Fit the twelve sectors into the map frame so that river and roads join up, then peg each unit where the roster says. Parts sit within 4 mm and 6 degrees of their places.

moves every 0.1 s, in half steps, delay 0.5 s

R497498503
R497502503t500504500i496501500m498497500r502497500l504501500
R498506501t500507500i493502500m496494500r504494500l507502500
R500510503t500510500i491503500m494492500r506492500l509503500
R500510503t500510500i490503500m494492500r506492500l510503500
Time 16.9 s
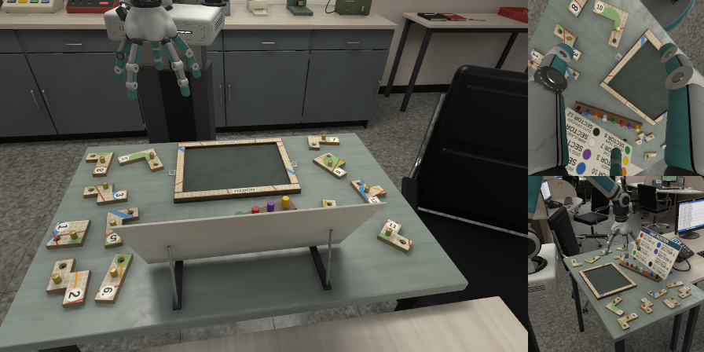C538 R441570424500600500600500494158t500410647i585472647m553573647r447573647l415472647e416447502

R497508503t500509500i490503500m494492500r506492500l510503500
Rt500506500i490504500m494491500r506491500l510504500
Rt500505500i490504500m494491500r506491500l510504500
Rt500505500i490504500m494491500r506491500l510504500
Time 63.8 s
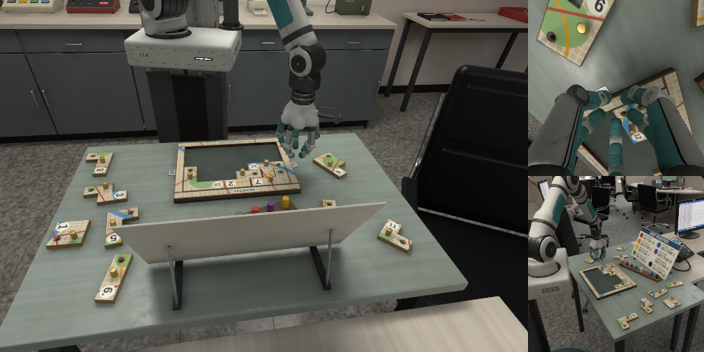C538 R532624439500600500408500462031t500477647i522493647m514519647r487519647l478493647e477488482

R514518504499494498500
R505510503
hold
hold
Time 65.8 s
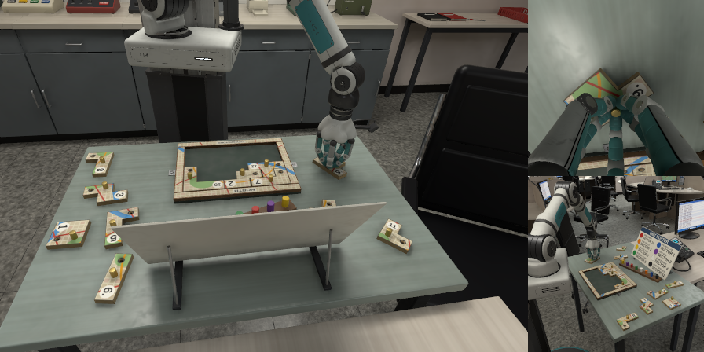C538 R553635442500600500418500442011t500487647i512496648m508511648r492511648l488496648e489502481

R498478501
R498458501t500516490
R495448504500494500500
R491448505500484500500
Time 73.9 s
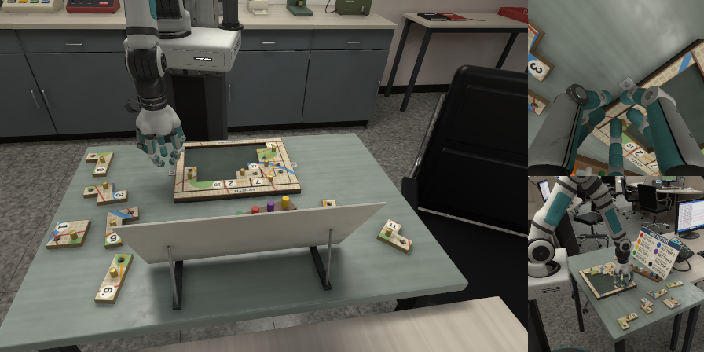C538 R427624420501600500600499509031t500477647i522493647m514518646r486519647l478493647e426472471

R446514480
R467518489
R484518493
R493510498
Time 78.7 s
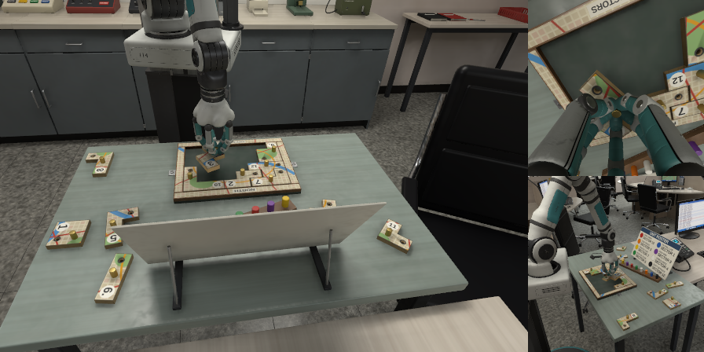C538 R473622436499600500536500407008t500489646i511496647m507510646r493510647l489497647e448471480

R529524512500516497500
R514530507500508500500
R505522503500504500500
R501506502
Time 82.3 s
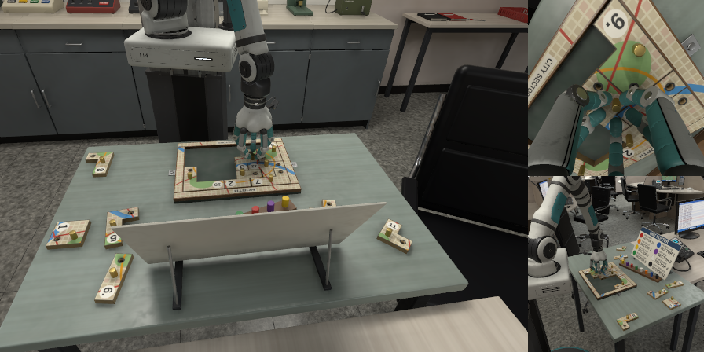C538 R494628444499600499500499400029t500477646i522493646m513518646r487518647l478493646e461476481

R395498494500564500500
R381498493500572500500
R373498492500576500500
R369498493498578501500
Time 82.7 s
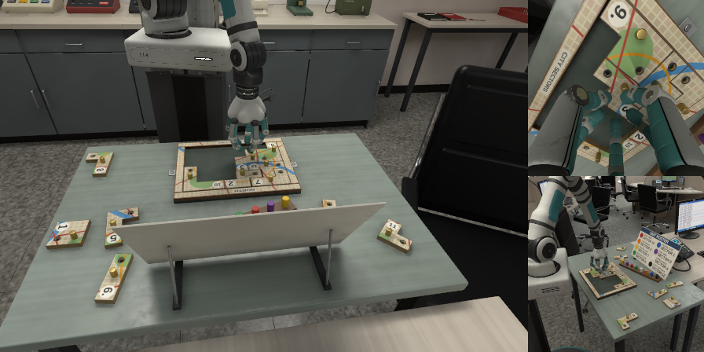C538 R486624444499600500482500402030t500477647i522493647m513518646r486519646l478493646e455472482

R369500493498580501500
R369500493500580503500
R370498492501580502500
R370498492500578500500
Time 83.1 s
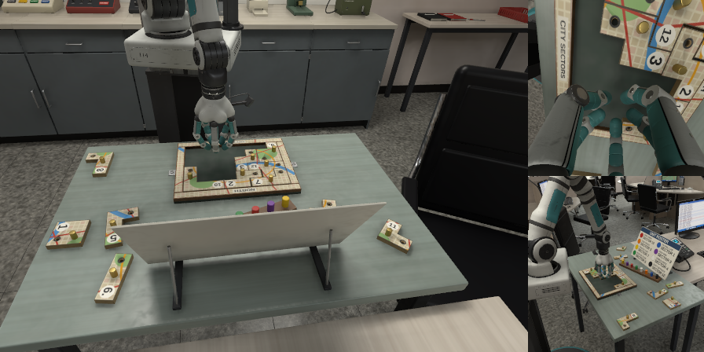C538 R462624442500600501436501423030t500477647i522493647m513518646r486519646l478493646e443469480

R369498493498578501500
R367500494500580503500
R371500493500578503500
R381500493500570503500
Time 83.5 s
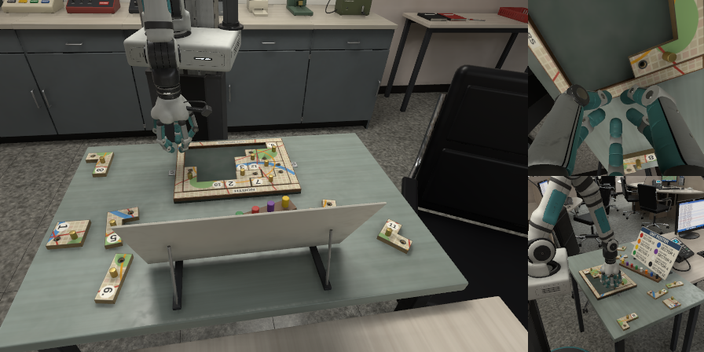C538 R434624440501600501404501472030t500477647i522493647m513518646r486519646l478493646e428468478

R397500493500562503500
R420506495500548503500
R441514498500536503500
R465518498500522503500
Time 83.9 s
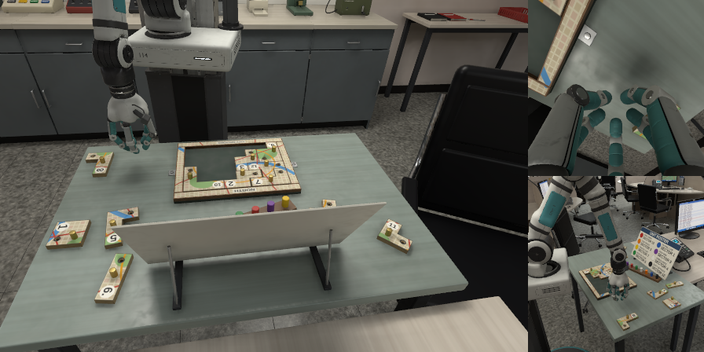C538 R406624438501600500405501530030t500477647i522493647m513518646r486519646l478493646e413468478

R482518500501510502500
R493510501500504500500
hold
hold
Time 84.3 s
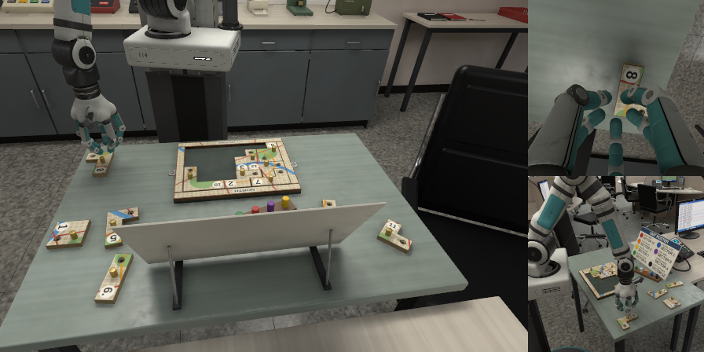C538 R388626437501600500422501563030t500477647i522493647m513518646r486519646l478493646e404471476

hold
hold
hold
R498516501t500504500i497501500m498497500r502497500l502501500
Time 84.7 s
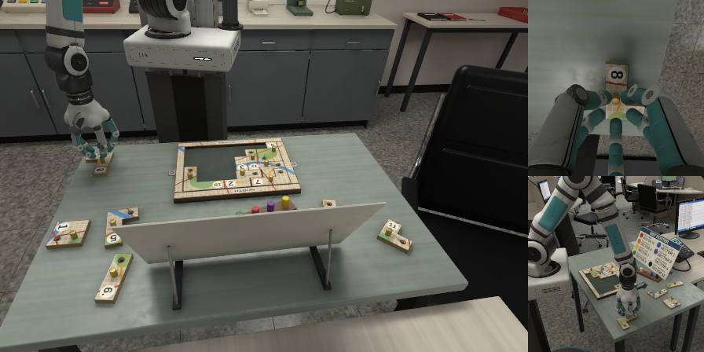C538 R386628436501600500426500567030t500477647i522493647m513518646r486519646l478493646e402473474

R498530501t500505500i495502500m497496500r503496500l504501500
R501532502t500505500
R501526502498500501500t500505500i495502500m497496500r503496500l504501500
R500514503t500505500i495502500m497496500r503496500l504501500
Rt500505500i495502500m497496500r503496500l504501500
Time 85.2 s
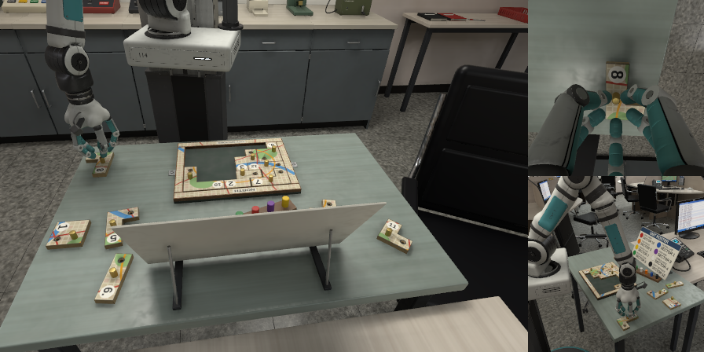C538 R386631436501600500426500567027t500479647i521493647m513517647r487518647l478493646e401474473

R498498501t500505500i495502500m497496500r503496500l504501500
Rt500505500i494502500m497496500r503496500l504502500
Rt500500499i494502499m500499499r503495499l504502500
Rt500500499i499500499r501499499l505502500
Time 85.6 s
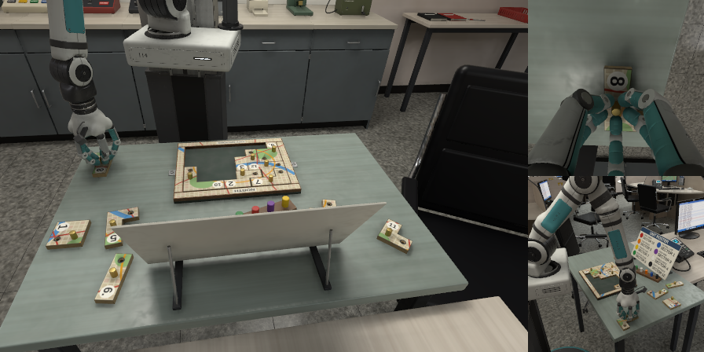C538 R386635436500600500426500567017t500485647i516495647m510514647r490514647l482494646e400477469

Rm500500499l505501500
Rt500505498i492502496m496495497r504494496l504501497
Rt500511495i484505491m491488493r509488492l511503492
Rt500513494i481506489m489486491r511485490l514504490
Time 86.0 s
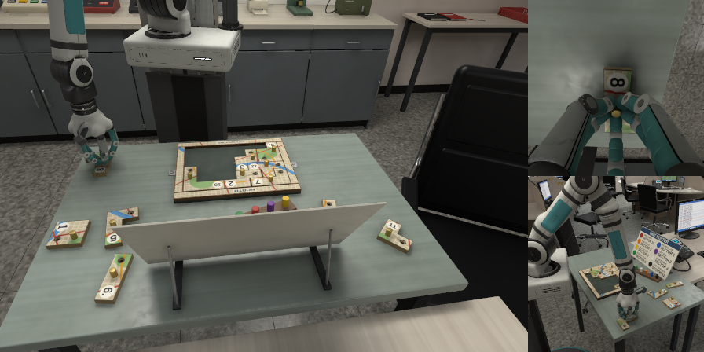C538 R386635436500600500426500567011t500488648i512496648m508511648r492511648l487496647e400477469

R500494503
R498478501m491487491l514505491
R501462502t500512493r511486489l515505490
R510452505500496500500m491486490
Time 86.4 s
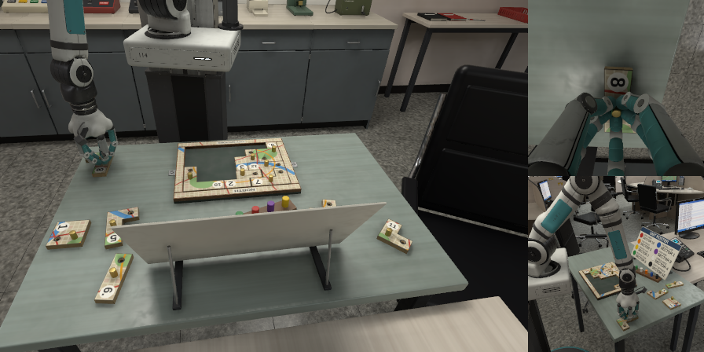C538 R386635436500600500426500567009t500488647i511496647m507510646r492510647l488496647e400477469

R522450508500490500500i482506489r512485489
R540458510500482500500t500512492m491485489l516506489
R560470515502474499500t500514491i480506487m490484488r513483487l518506488
R583484521502464499500t500515490i478507485m488482486r515482485l520507486
